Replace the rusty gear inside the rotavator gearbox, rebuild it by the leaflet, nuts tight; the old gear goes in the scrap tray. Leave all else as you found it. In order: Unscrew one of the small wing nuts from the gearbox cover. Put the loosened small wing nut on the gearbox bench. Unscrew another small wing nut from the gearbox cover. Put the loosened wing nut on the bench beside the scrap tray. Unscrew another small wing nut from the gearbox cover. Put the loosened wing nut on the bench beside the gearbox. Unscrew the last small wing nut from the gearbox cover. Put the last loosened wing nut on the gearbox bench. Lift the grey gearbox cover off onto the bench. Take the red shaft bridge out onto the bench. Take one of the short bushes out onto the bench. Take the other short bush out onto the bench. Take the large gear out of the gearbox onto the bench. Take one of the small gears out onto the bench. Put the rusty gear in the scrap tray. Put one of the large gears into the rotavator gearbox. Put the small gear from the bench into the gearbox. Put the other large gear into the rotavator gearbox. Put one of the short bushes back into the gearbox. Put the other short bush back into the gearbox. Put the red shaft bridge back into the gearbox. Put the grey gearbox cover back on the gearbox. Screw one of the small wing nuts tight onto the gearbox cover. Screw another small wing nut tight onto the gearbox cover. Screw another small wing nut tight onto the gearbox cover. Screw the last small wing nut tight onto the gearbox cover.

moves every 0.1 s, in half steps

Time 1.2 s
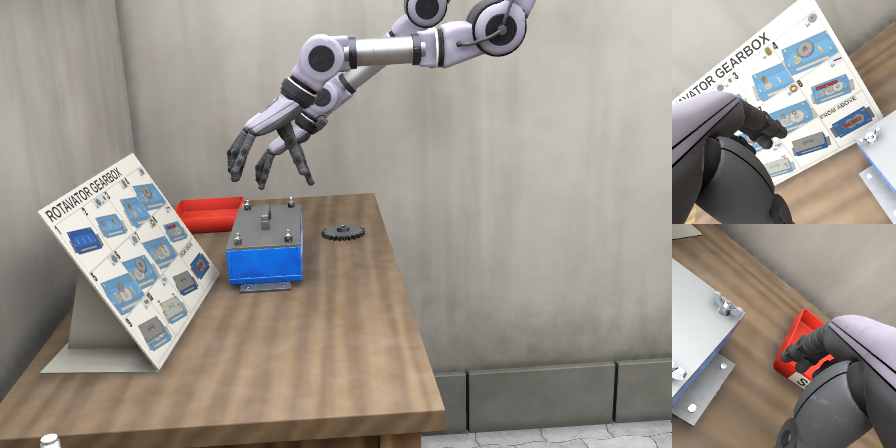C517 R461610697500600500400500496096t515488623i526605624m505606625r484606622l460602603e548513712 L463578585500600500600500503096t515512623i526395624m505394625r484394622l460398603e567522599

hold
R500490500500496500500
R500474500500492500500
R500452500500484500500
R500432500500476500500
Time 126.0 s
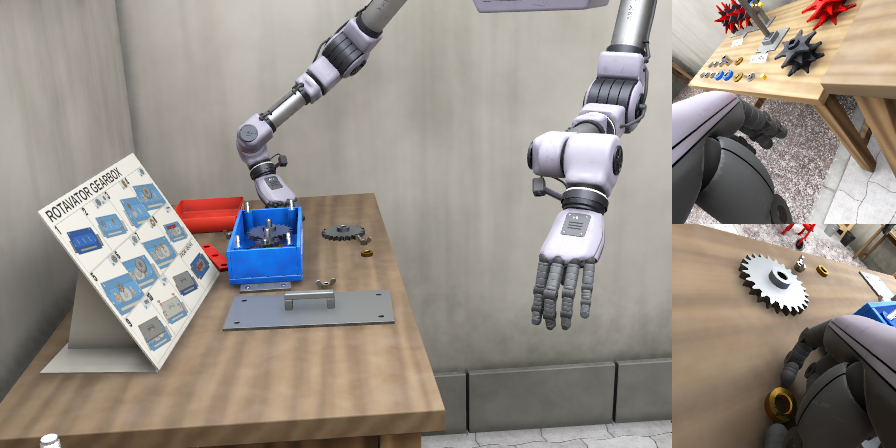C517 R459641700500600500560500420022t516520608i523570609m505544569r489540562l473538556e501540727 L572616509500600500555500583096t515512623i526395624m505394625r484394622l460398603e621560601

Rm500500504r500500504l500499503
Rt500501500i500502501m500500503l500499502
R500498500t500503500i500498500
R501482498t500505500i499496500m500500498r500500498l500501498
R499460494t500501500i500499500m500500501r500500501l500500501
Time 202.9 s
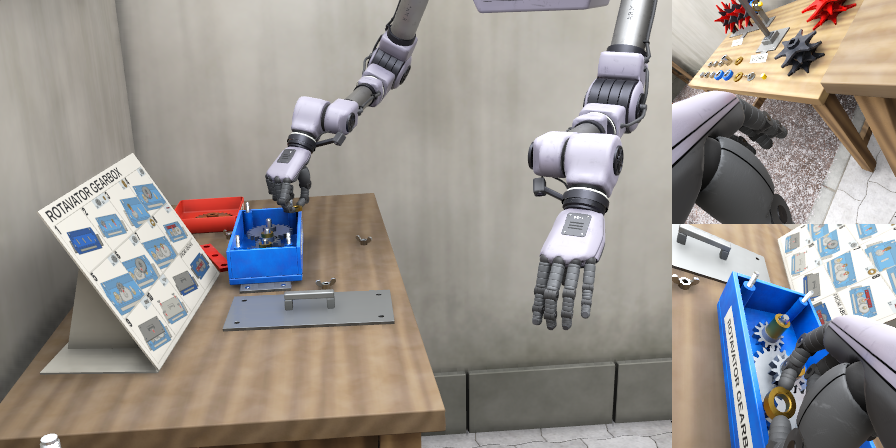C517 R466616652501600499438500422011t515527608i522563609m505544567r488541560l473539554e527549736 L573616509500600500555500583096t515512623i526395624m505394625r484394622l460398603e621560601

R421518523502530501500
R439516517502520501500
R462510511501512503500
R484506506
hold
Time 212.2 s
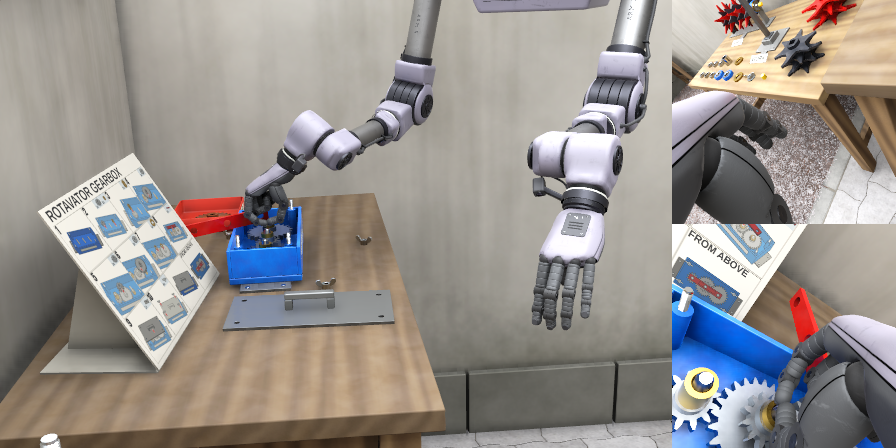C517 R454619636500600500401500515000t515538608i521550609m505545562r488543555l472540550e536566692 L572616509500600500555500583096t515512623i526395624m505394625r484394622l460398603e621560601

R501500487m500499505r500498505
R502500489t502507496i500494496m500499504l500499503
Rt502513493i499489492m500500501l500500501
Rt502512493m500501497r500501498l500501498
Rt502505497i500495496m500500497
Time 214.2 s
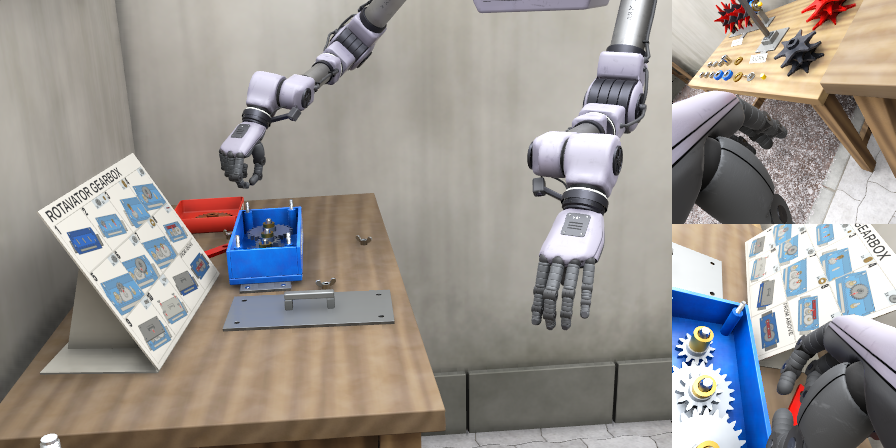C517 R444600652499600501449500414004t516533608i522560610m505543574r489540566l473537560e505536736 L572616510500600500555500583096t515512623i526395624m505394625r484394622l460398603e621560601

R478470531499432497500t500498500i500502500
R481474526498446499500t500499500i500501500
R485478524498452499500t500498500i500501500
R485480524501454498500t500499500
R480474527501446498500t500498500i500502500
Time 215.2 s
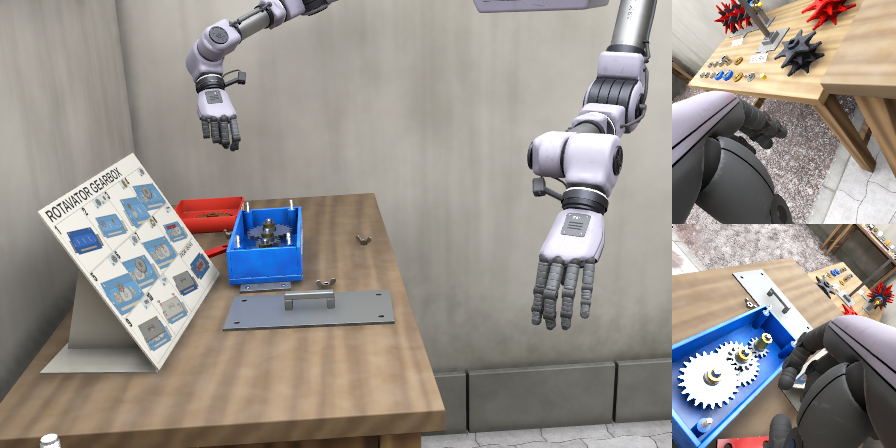C517 R433584670499600500533500406011t516528608i522565610m505543574r489540566l473537560e481502734 L572616509500600500555500583096t515512623i526395624m505394625r484394622l460398603e621560601

R470456550501484498500t500497500i500503500
R470456550500484500500t500497500i500503500
R475462543500486500500t500497500i500503500
R481472533501490498500t500495500i501505500
R490486520501494498500t500495500
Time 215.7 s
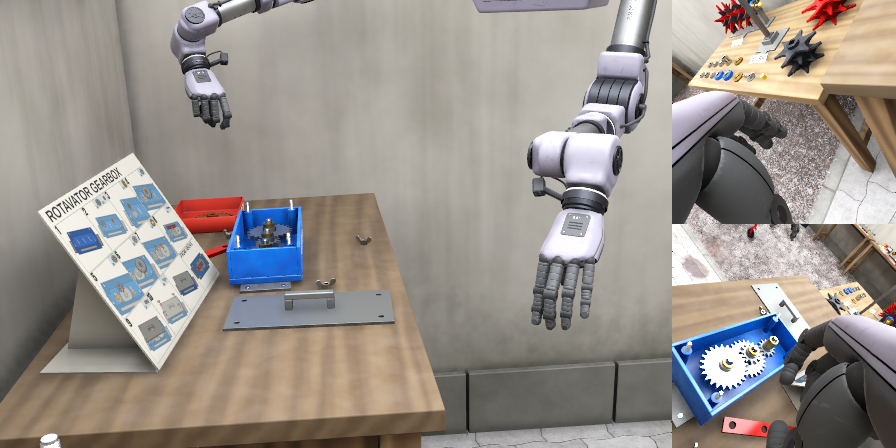C517 R425573682500600500546500411020t515522608i523571610m505543574r489540566l473537560e479495733 L572616509500600500555500583096t515512623i526395624m505394625r484394622l460398603e621560601

Ri500503500
hold
Ri500501500
R500498500
B501497506
R500500500 B503491521
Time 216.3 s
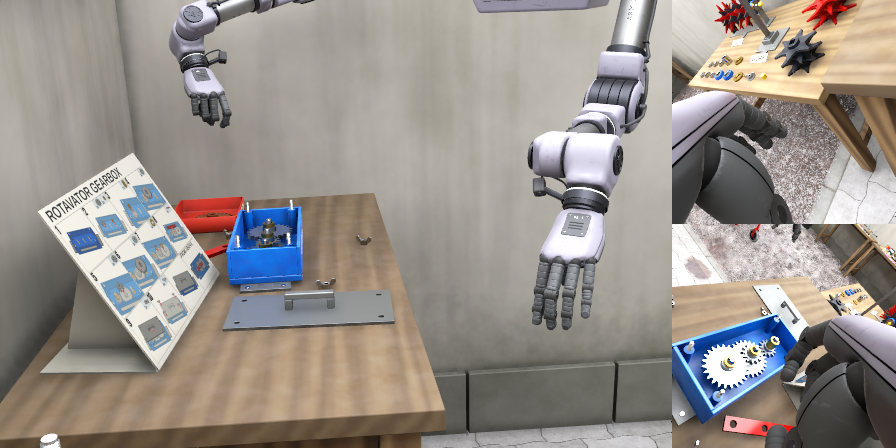C517 R425573681500600500547500412024t515520608i523573610m505543574r489540566l473537560e478495732 L573616509500600500555500584096t515512623i526395624m505394625r484394622l460398603e621560601

B506483539
B508478551
B507478550
B506482541
B503491522
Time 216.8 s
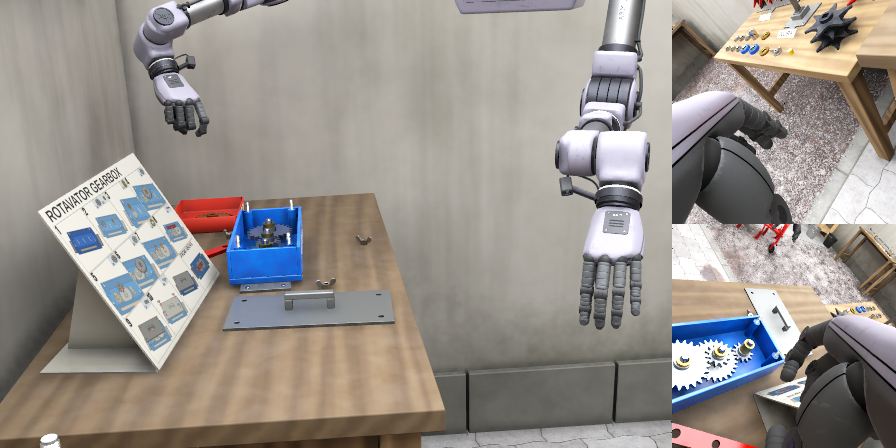C517 R414573655500600500560500420024t515520608i523573610m505543574r489540566l473537560e459496714 L588616509500600500541500591096t515512623i526395624m505394625r484394622l460398603e621560607

hold
hold
hold
hold
hold
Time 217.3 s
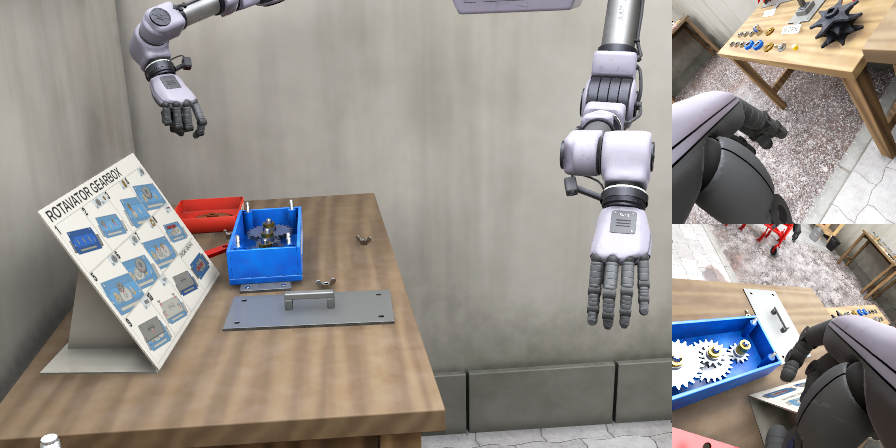C517 R414573653500600500561500421024t515520608i523573610m505543574r489540566l473537560e458496712 L589616509500600500540500592096t515512623i526395624m505394625r484394622l460398603e622560608

hold
R500502500 L500502500
R500510500e500510500 L500510500e500510500
R500522500e500522500 L500522500e500524500
R500534500e500534500 L500536500e500536500
R500546500e501548498 L500546500e500542500
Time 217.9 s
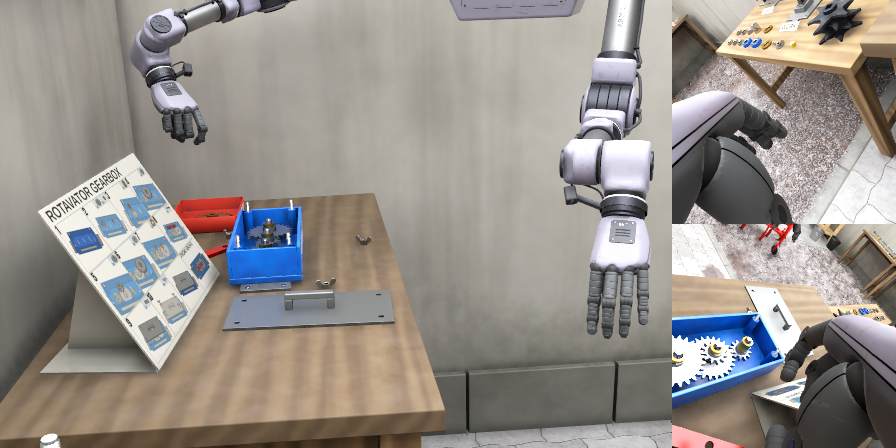C517 R414577653500600500561500421024t515520608i523573610m505543574r489540566l473537560e458500712 L589619509500600500540500592096t515512623i526395624m505394625r484394622l460398603e621564608

R500556500e503562499 L500554500e501542498
R500552500e503556499 L502550501e500542500
R500542500e500544500 L500542500e500542500
R498540499e500540500 L498540499e500542500
R500540500e500538500 L500540500e500542500
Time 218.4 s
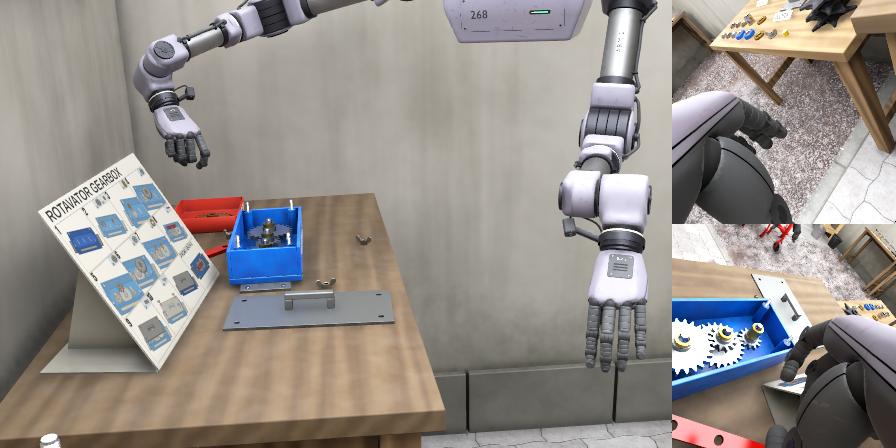C517 R414591653500600500561500421024t515520608i523573610m505543574r489540566l473537560e459514712 L589634509500600500540500592096t515512623i526395624m505394625r484394622l460398603e621575607

R500540500e500538500 L502540501e500542500
R500540500e500540500 L500542500e500542500
R500540500e500542500 L500542500e500542500
R500542500e500542500 L500540500e500542500
R500542500e500540500 L500540500e500542500
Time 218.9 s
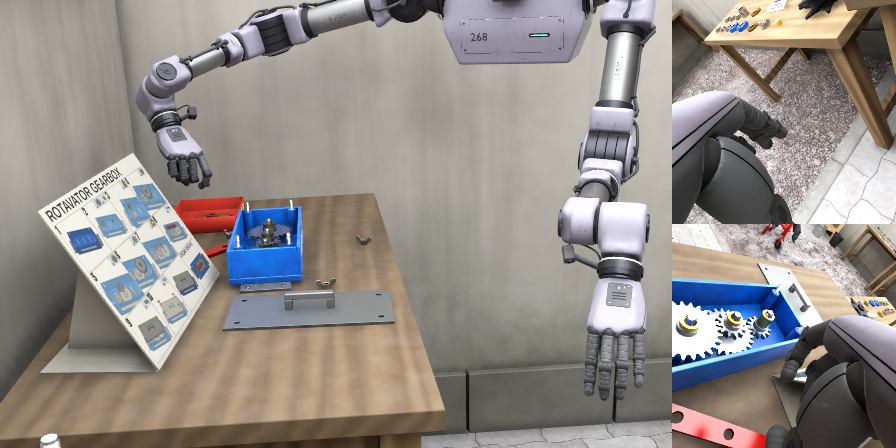C517 R414602653500600500561500421024t515520608i523573610m505543574r489540566l473537560e459525712 L589645509500600500540500592096t515512623i526395624m505394625r484394622l460398603e622587607

R500536500e497532501 L500536500e500542500
R500524500e497518501 L500526500e499540502
R500512500
hold
R500500500
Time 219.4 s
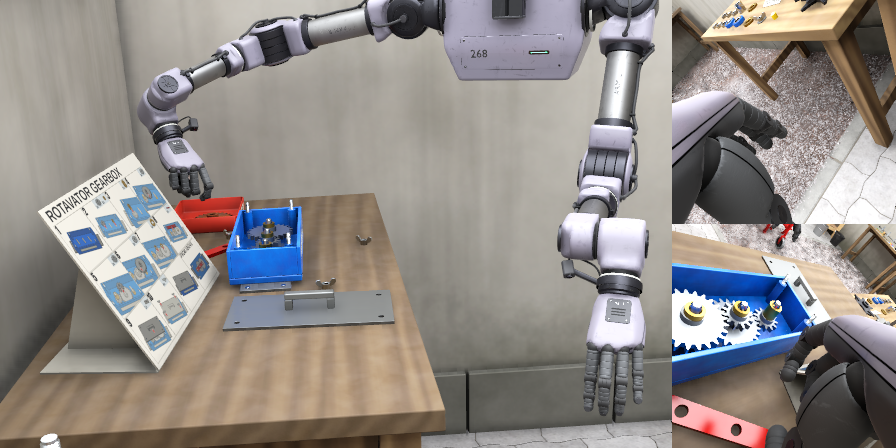C517 R414607653500600500561500421024t515520608i523573610m505543574r489540566l473537560e458530712 L589650509500600500540500592096t515512623i526395624m505394625r484394622l460398603e622594608

hold
hold
R499518497
R499540494
R501568491
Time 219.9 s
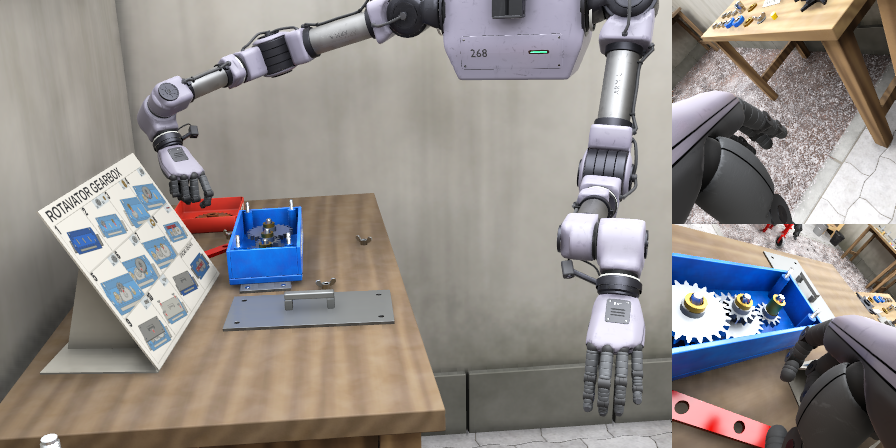C517 R414613653500600500561500421024t515520608i523573610m505543574r489540566l473537560e459536712 L589650509500600500540500592096t515512623i526395624m505394625r484394622l460398603e622594608

R500584488
R501592487
R501584487
R502562489
R502540494
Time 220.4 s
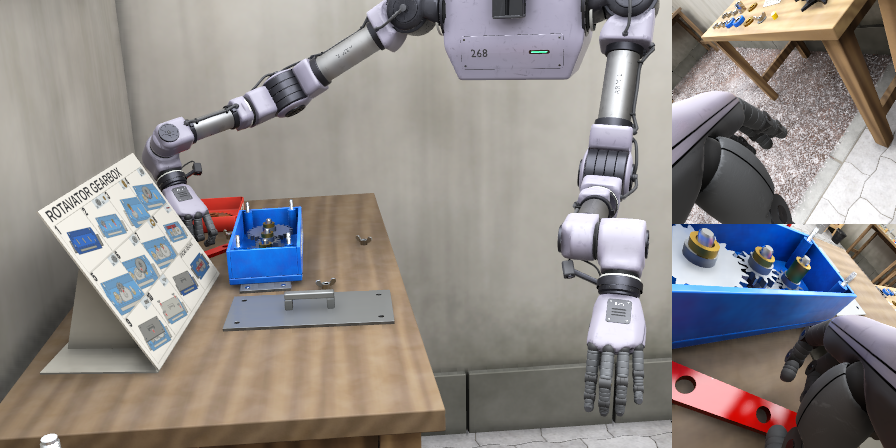C517 R415633649501600500561499421024t515520608i523573610m505543574r489540566l473537560e465558699 L589650509500600500540500592096t515512623i526395624m505394625r484394622l460398603e622594608

R498518499
hold
hold
hold
R500516500
R500532500
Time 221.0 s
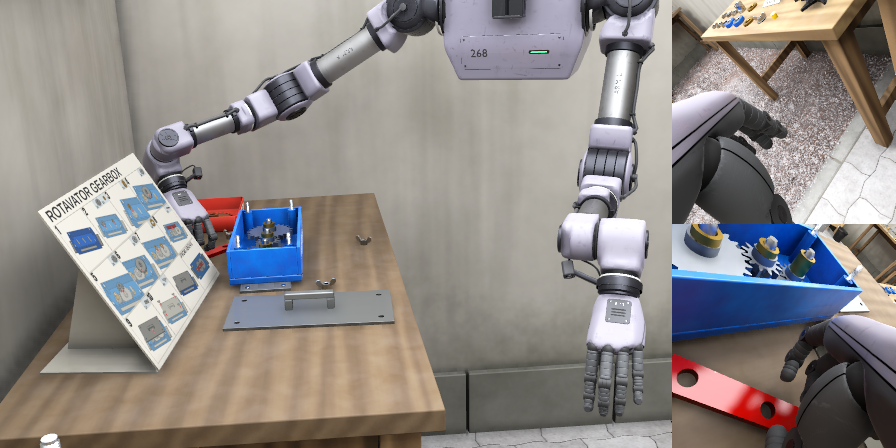C517 R414636650500600500561500421024t515520608i523573610m505543574r489540566l473537560e466560697 L589650509500600500540500592096t515512623i526395624m505394625r484394622l460398603e622594608

R503536499
R500528500t500502500i500498500
R499516502t500506500i500495500
hold
Ri500496500
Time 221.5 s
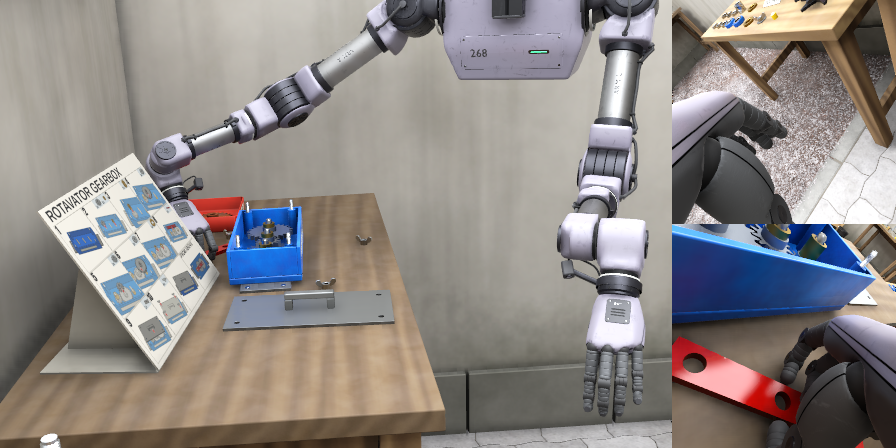C517 R414641649500600500561500421019t516523608i523570609m505543574r489540566l473537560e467563691 L589650509500600500540500592096t515512623i526395624m505394625r484394622l460398603e622594608

Ri500496501
Ri500496501
Ri500496501
Rt500503500i500500501
Rt500502499i500498499
Rt501508498i500492497m500500497r500500497l500500498
Rt502513495i499486493
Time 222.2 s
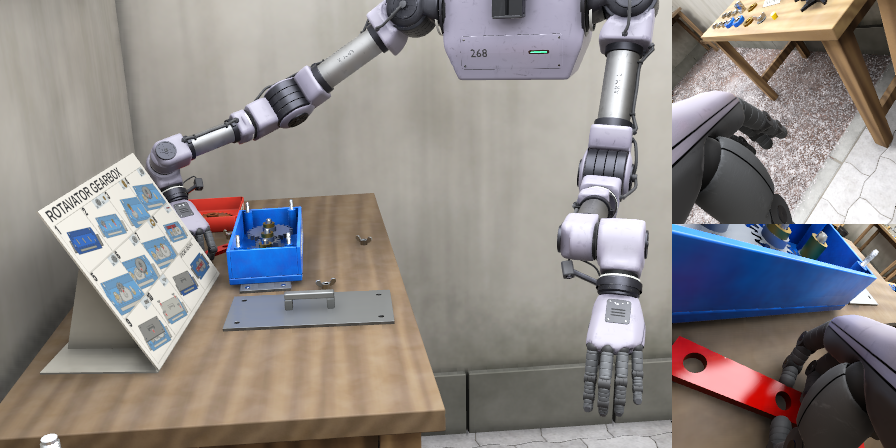C517 R414641649500600500561500421013t515526607i523565608m505543574r489540566l473537559e467563691 L589650509500600500540500592096t515512623i526395624m505394625r484394622l460398603e622594608

Rt502514495i499486493m500500497r500500497l500500497
R502502501t502516495i499485493m500500497r500500497
R502494501m500500497r500500497l500500498
R502482501m500500497r500500497l500500498
R500466500m500500497r500500497l500500498
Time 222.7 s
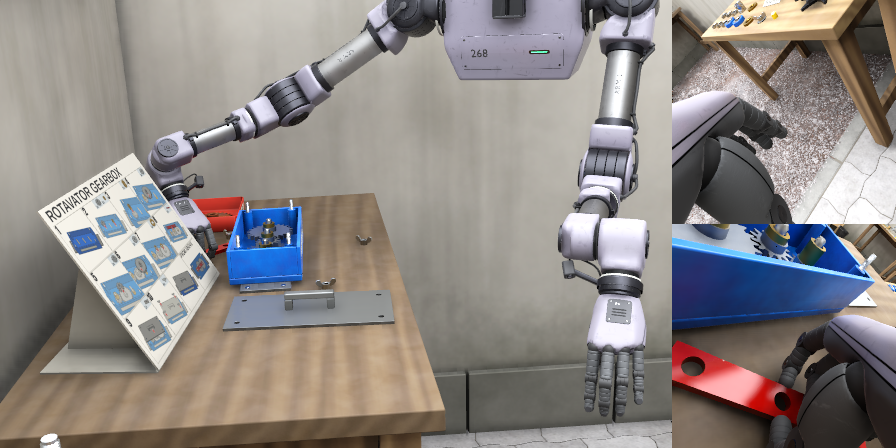C517 R415640649500600500561500421012t515527608i522565610m505544568r489540560l473537555e466562693 L589650509500600500540500592096t515512623i526395624m505394625r484394622l460398603e622594608

R497454501
R497458501i499484491m500500497r500501498l500501498
R500472500
R501484498m500500497r500501498l500501498
hold
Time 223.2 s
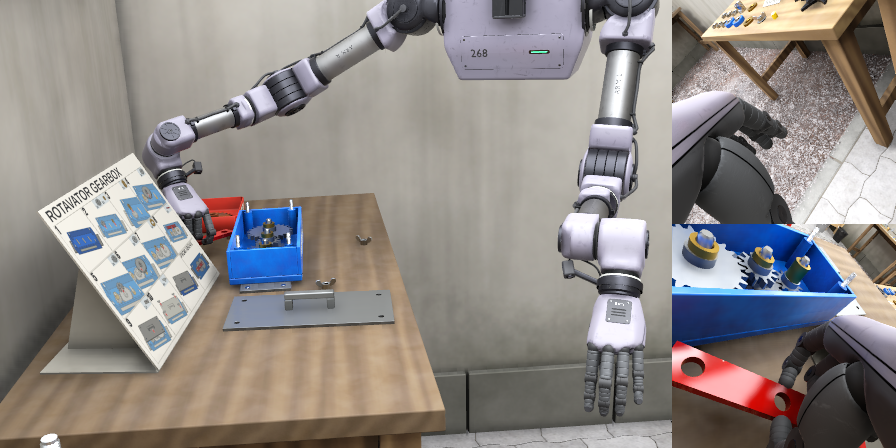C517 R414631649500600500561500421012t515527608i522564610m505544564r488541557l473539552e465558700 L589650509500600500540500592096t515512623i526395624m505394625r484394622l460398603e622594608

hold
Rm500501499r500502499l500501499
R500496500500498500500
R501484506500490500500
R499466513500480500500
R499444521500468500500
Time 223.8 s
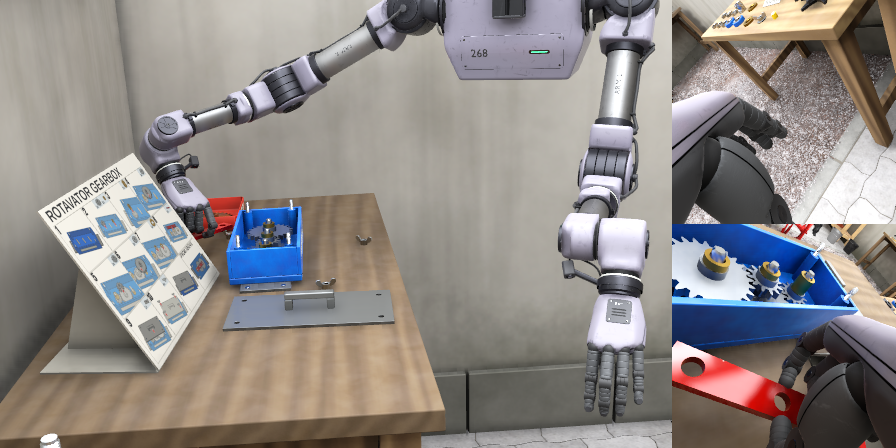C517 R415627651500600500569500427012t515527608i522564610m505545563r488543556l472540551e464556701 L589650509500600500540500592096t515512623i526395624m505394625r484394622l460398603e622594608

R504426524500456500500
R526424519500442500500
R549436508501438498500
R566456486501452498500
R573470464501468498500
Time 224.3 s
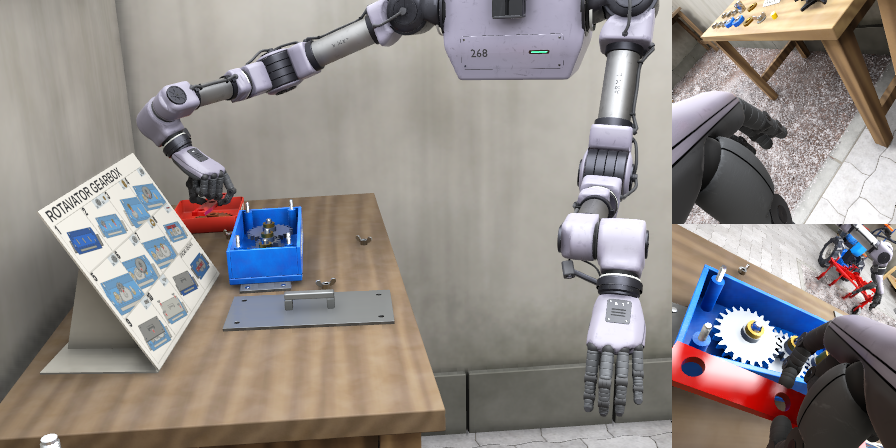C517 R425611652499600500594501466012t515527608i522564610m505545563r488543556l472540551e461546707 L589650509500600500540500592096t515512623i526395624m505394625r484394622l460398603e622594608

R575480453501478498500
R578488450499482497500
R577508455498486499500
R573528461500490500500
R569536466501492498500
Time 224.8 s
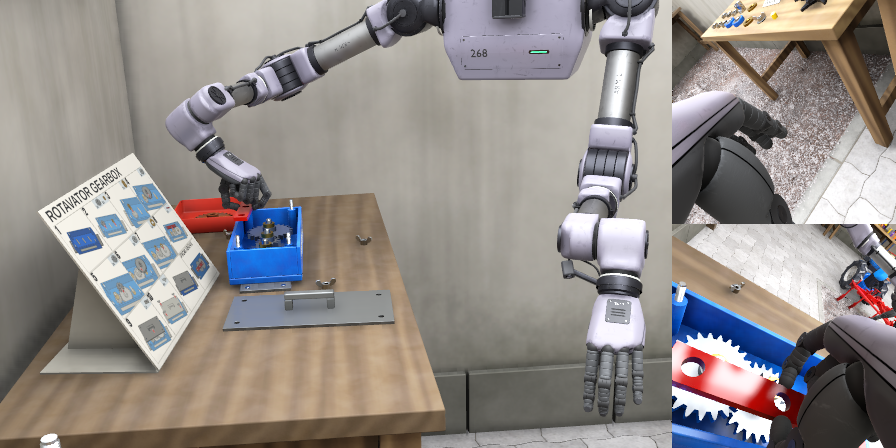C517 R445613641499600500598501479012t515527608i522564610m505545563r488543556l472540551e463550708 L589650509500600500540500592096t515512623i526395624m505394625r484394622l460398603e622594608

R562534471498494499500
R546526480498496499500
R528516490
R512506493500498500500
R502500497
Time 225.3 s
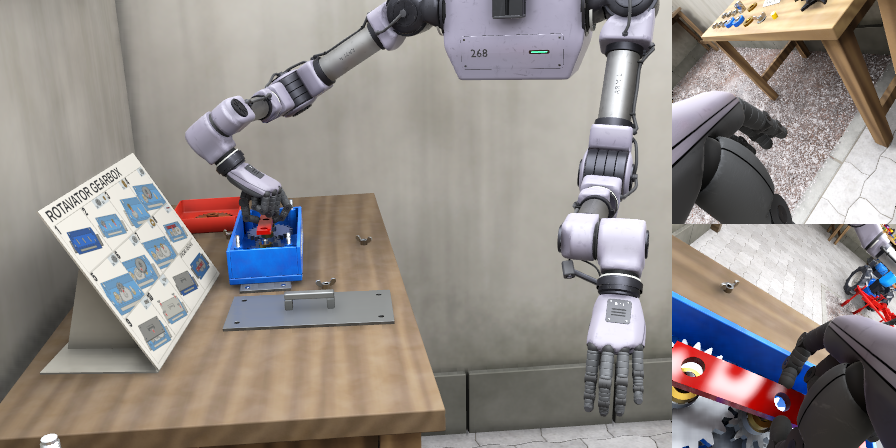C517 R454618637500600500598500482012t515527608i522564610m505545563r488543556l472540551e468559707 L589650509500600500540500592096t515512623i526395624m505394625r484394622l460398603e622594608

hold
hold
R500508500
R500516500
R500518500
R500514500
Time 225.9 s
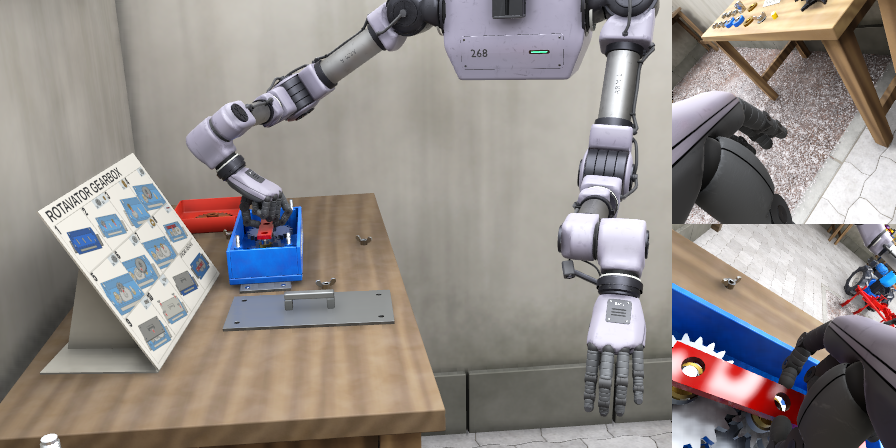C517 R454621637500600500598500482012t515527608i522564610m505545563r488543556l472540551e469562706 L589650509500600500540500592096t515512623i526395624m505394625r484394622l460398603e622594608

R500514500
R500514500
R500508500
R500502500
hold
